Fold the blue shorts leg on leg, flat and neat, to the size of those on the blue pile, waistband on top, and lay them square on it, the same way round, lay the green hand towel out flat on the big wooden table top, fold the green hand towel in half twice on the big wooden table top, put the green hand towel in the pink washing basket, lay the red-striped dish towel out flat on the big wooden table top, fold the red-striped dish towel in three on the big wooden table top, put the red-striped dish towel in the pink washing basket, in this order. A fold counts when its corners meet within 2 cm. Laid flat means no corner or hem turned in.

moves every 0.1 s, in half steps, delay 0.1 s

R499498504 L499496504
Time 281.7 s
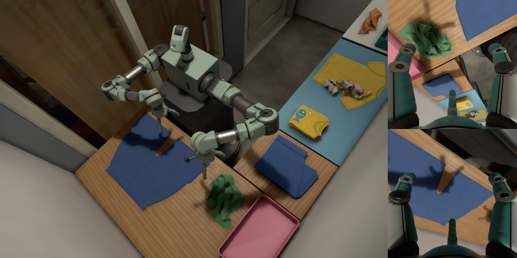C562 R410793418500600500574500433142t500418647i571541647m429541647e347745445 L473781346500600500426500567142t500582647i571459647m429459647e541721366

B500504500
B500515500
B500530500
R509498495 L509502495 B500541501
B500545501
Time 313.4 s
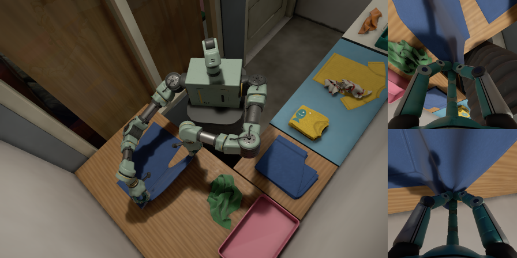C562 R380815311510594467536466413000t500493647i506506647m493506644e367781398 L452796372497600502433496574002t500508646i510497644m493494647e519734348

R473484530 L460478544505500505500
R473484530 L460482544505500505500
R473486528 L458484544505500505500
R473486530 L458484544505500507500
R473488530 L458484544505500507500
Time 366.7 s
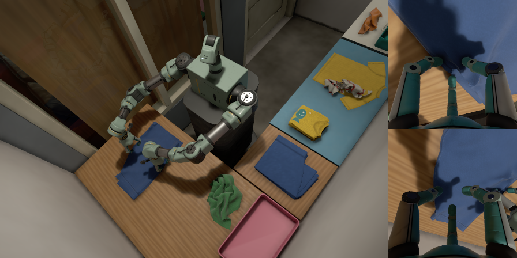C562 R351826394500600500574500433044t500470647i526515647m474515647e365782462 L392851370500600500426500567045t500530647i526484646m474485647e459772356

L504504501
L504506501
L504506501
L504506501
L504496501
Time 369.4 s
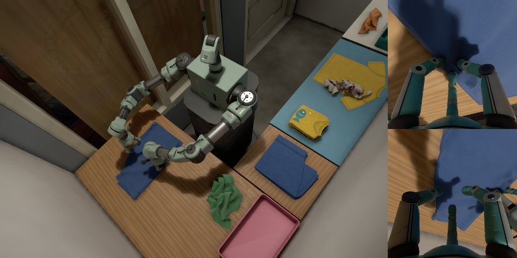C562 R351826394500600500574500433044t500470647i526515647m474515647e365782462 L392851371499600500426500567024t500519647i519489648m484491647e459772356

Lt500499499i493504499m506503499
Lm506504499
Li494503499m506504499
Li496502499m506504499
L504504501i498500499m507503499
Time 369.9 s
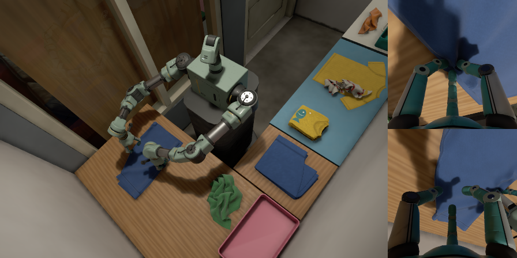C562 R351826394500600500574500433044t500470647i526515647m474515647e365782462 L392851370499600500426500567017t500519647i515492647m488494648e459772356

L504502501m507503499
Lm505503498
Lt500490496i485508493m515509491
Lt500480490i473515483m526515480
Lt500474484i467519473m533518469
L504502503t500477486i470516475m530516472
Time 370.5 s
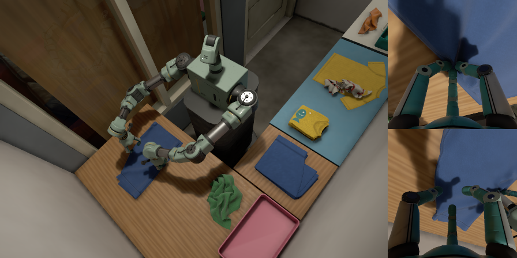C562 R351826394500600500574500433044t500470647i526515647m474515647e365782462 L392852370500600500426500567003t500513644i509496644m495499645e459772356

Li471515476
Lm530515474
hold
hold
L504502501
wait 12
R504498503 L504500501
R504502503 L506496499
R505506505 L509492497
R507508505 L509486495
R509508508 L511482494
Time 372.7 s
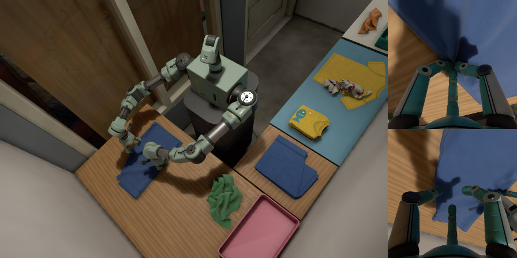C562 R351827395500600500574500432044t500470647i526515647m474515647e365783463 L393851370500600500426500567003t500513644i509496644m495499645e460772356

R511510508 L513480492
R512512510 L516484490500500498500
R512514510 L516488489
R512514510 L516492489
R511514510 L516492487
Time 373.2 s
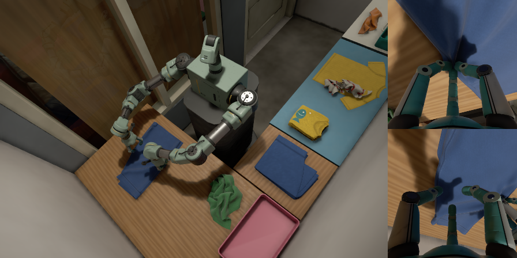C562 R353831397500600500574500433044t500470647i526515647m474515647e365785465 L395849368501600500426500567003t500513644i509496644m495499645e461770353

R512514512 L518492487
R512514512 L519494485
R514514513 L518494487
R514514513 L518494487
R514516513 L521494485
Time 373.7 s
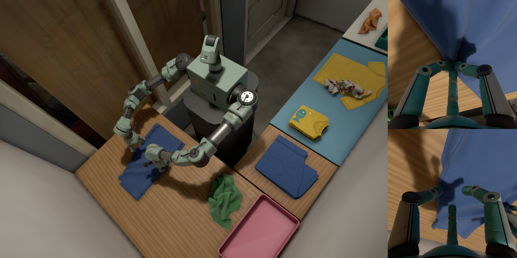C562 R355835399500600500574500433044t500470647i526515647m474515647e365788468 L398848365501600500426500567003t500513644i509496644m495499645e464769349

R514514513 L521496485
R512512512 L521496485
R512510510 L519496485
R511508510 L516496489
R509506506 L512496492
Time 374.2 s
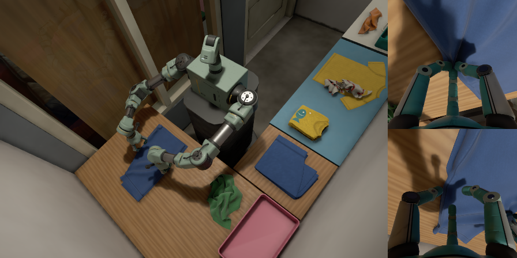C562 R357838401500600500574500432044t500470647i526515647m474515647e366790471 L402848362501600500426500567003t500513644i509496644m495499645e468768346

L509496495
hold
hold
hold
R504500501500506500500t500496500i503502500m496502500
R504506503500514500500t500495500i505503500m495503500
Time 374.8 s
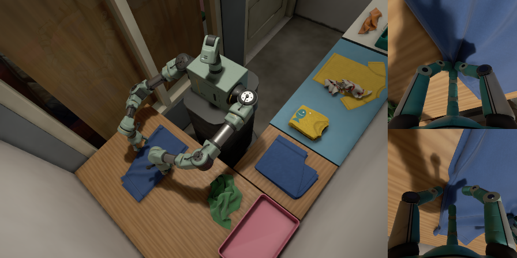C562 R358839402500600500573500432045t500469647i526515647m474515647e366791471 L403847361501600500426500567003t500513644i509496644m495499645e468768345

R506514503500526500500
R506518503500536500500
R508520503500542500500
R506520503500542500500e509516497
R508520503500542500500
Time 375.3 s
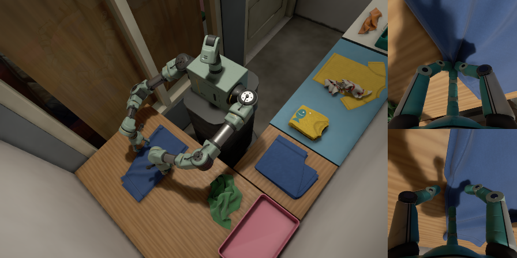C562 R358843402500600500554500416055t500465647i531518647m469517647e366792472 L403847361501600500426500567003t500513644i509496644m495499645e468768345

R506520501500542500500
R506518501500536502500
R506514501500528502500
hold
hold
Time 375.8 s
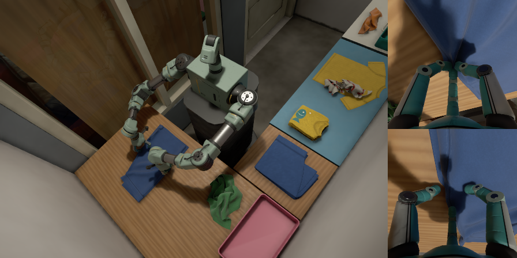C562 R359847402500600500532500405055t500465647i531518647m469518647e367794472 L403847361501600500426500567003t500513644i509496644m495499645e468768346

R502496500500502500500
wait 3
R504498501
hold
R504500501
R502502500
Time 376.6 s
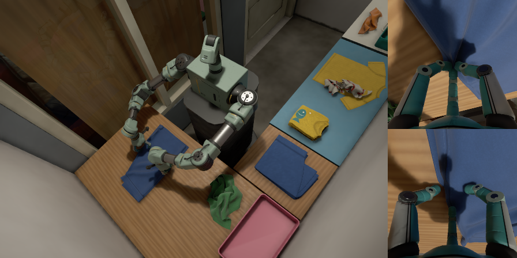C562 R359848403500600500531500405055t500465647i531518647m469518647e367795473 L403847361501600500426500567003t500513644i509496644m495499645e468768346

R502504500
R502504500
R504504501
R504504501
R504506501
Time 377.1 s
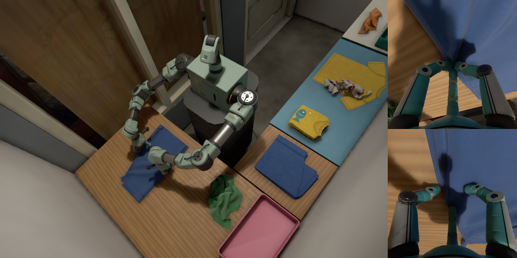C562 R359849402500600500531500405055t500465647i531518647m469518647e368795472 L403847361501600500426500567003t500513644i509496644m495499645e468768346

R502506500
R502506500
R502504500
R504504501
R504504501
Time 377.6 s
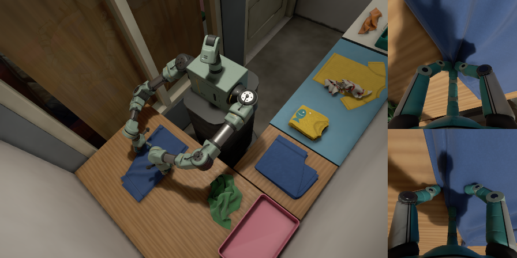C562 R359851402500600500531500405055t500465647i531518647m469518647e368797472 L403847361501600500426500567003t500513644i509496644m495499645e468768346

R502504500
R502506500
R502496500
hold
hold
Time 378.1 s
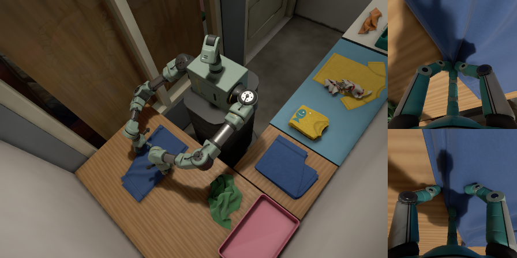C562 R359851402500600500531500405055t500465647i531517646m469517646e368797472 L403847361501600500426500567003t500513644i509496644m495499645e468768346

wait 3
Ri499500501
R502500500
R502502500m500501501
R504506501
Ri499501500
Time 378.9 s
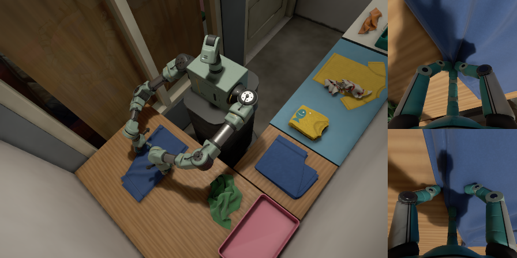C562 R359852402500600500531500405054t500465647i531517647m469518647e369797472 L403847361501600500426500567003t500513644i509496644m495499645e468768346

Rm500501500
Ri499501500
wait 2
Rt500505500i495498500m504498500
hold
Rt500505500m504498500
Rt500505500i496498500m504498500
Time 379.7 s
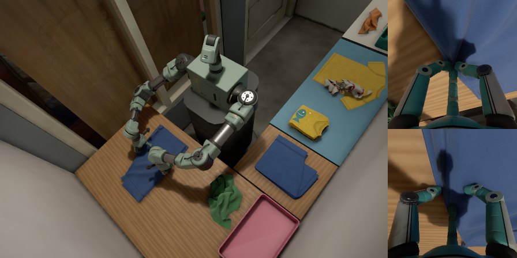C562 R359852402500600499531499405049t500469647i529516647m472516647e369797472 L403847361501600500426500567003t500513644i509496644m495499645e468768346

Rt500505500i495498500m504498500
R502506502t500505500m504498500
Rt500505500i495498500m504498500
Rt500505500i499500500m504498500
Rt500505500m504498500
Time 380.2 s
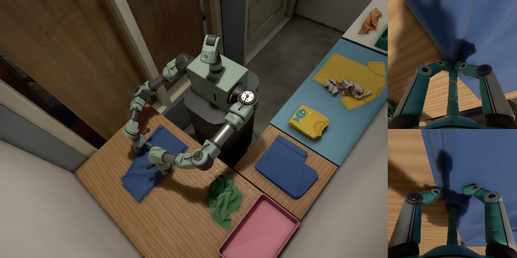C562 R359852402500600499531499405040t500476647i527516647m475514647e369797472 L403847361501600500426500567003t500513644i509496644m495499645e468768346

R501504504t500505500m505498500
Rt500505500m505497500
Rt500506500i499500500
R504506503t500506500m505497500
Rt500506500m505497500
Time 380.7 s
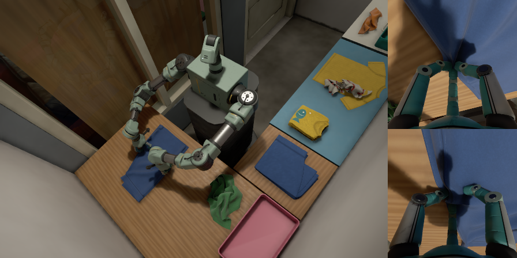C562 R359852402500600499531499405033t500484647i528516647m479512647e369797472 L403847361501600500426500567003t500513644i509496644m495499645e468768346

Rt500506500i499500500m505497500
Rt500506500m505497500
Rt500506499m505497499
Rt500507499m501499499
Rt500507499i499500500
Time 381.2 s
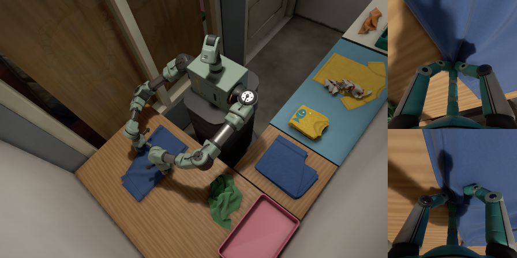C562 R359852402500600499531499405025t500492647i529517647m483510647e369797472 L403847361501600500426500567003t500513644i509496644m495499645e468768346

hold
Rt500503499i499499500
Rt500510494i487492496m513492494
Rt500519486i474484488m525485484
Rt500525481i466480480m533480475
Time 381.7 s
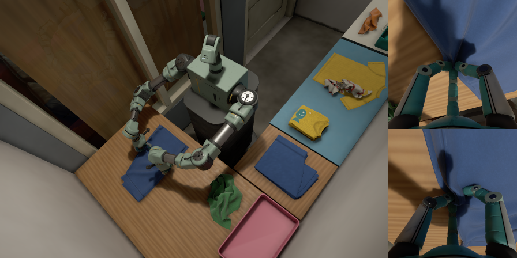C562 R359852402500600499531499405011t500500644i520512644m486510645e369797472 L403847361501600500426500567003t500513644i509496644m495499645e468768346

R504504503i474485484m530481477
Ri480488487
R501506504
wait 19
R502502502 L502494500
R502498502 L502492500
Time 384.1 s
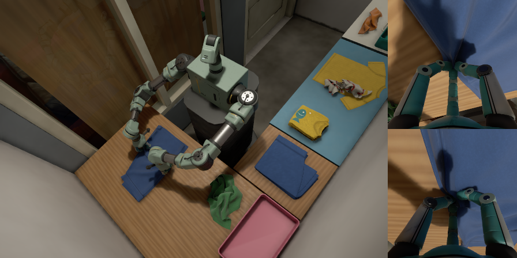C562 R359852402500600499531499405007t500501644i514509642m487510644e369797472 L403847361501600500426500567003t500513644i509496644m495499645e468768346

R504490503 L502486500
R504482503 L504482499
R504472503502500500500 L504476499
R502466500 L504474501
R504462501 L504472501
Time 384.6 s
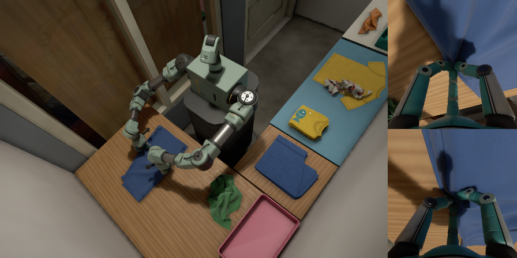C562 R359849402500600500531500405007t500501644i514509642m487510644e367795472 L403844361501600500426500567003t500513644i509496644m495499645e469766345

R504462499 L504472501
R504462499 L504470499
R504462499 L504472501
R504462499 L504472501500500502500
R504462501502502498500 L504472501
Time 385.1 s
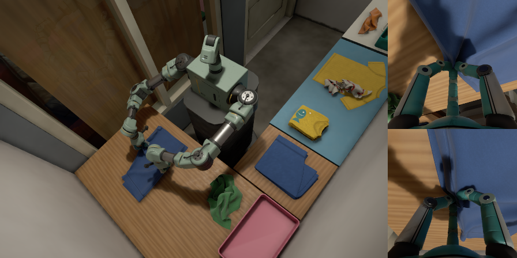C562 R360842402500600500531500405007t500501644i514509642m487510645e365790472 L403839361501600500426500567003t500513644i509496644m495499645e469762344

R502466500 L504474501
R504470501 L504476501
R502476498 L504482501
R504480499 L502486500
L504490501
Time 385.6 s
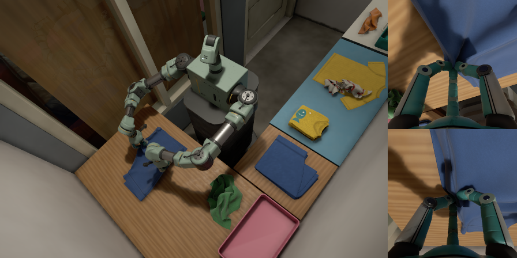C562 R360836402501600501530501405007t500501644i514509642m487510645e364786471 L403834361500600500426500567003t500513644i509496644m495499645e469759343

R504492501
hold
hold
hold
R502492500 L502494498
R502482500e503494492 L502484498e495492503
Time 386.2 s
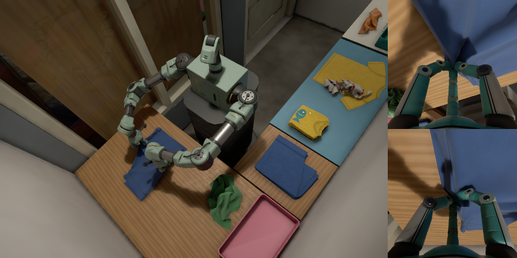C562 R360835402501600501530501405007t500501644i514509642m487510645e364785471 L403834361500600500426500567003t500513644i509496644m495499645e469759343

R502468500e503478492 L502470500e495476503
R504452501e503462492 L504452501e495460503
R504438501e501446494 L504438501e497448504
R504432501e499442494 L504434501e497444504
R502438500e501446494 L504440501e495448503
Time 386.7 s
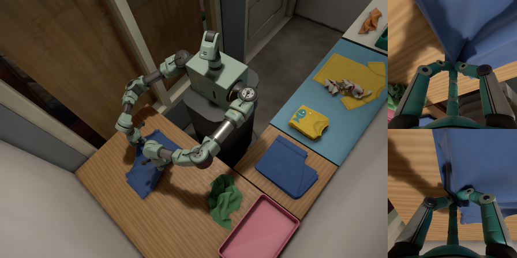C562 R360825402501600501530501405007t500501644i514509642m487510645e363776471 L403824361500600500426500567003t500513644i509496644m495499645e470750343

R504444501e501450494 L504444501e495450503
R502450500e503454494 L504450501e495454503
R504448501e503454494 L504448501e495454503
R504446503e503452494 L504446501e495454503
R504442501e503448494 L504444501e495450503
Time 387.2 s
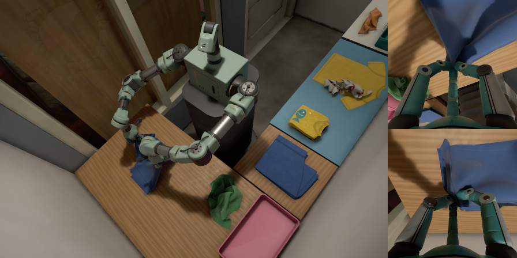C562 R360814402501600501530501405007t500501644i514509642m487510645e363765471 L403813361500600500426500567003t500513644i509496644m495499645e470738343

R504442501e501446494 L504442501e495448503
R502446500e503452492 L504448501e495452503
R502450500e503454494 L504450501e495456505
R502456500e505460493 L504458501e495460505
R504466501e505468495 L504468501e495470505
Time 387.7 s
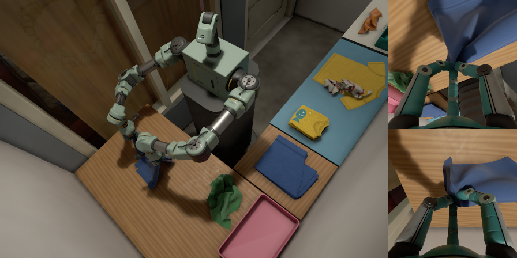C562 R360803402501600501530501405007t500501644i514509642m487510645e363754471 L403802361500600500426500567003t500513644i509496644m495499645e470727343

hold
hold
hold
hold
hold
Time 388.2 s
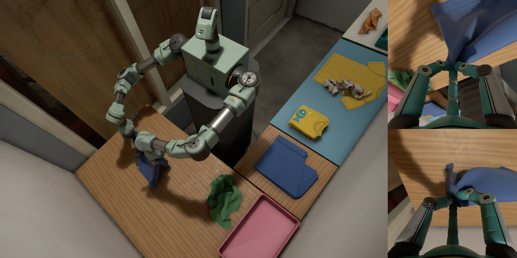C562 R360801402501600501530501405007t500501644i514509642m487510645e364752471 L403800361500600500426500567003t500513644i509496644m495499645e469725343

hold
hold
hold
hold
hold
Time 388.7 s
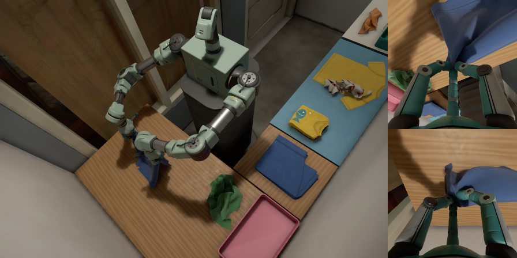C562 R360801402501600501530501405007t500501644i514509642m487510645e364752471 L403800361500600500426500567003t500513644i509496644m495499645e470725343

hold
hold
hold
hold
hold
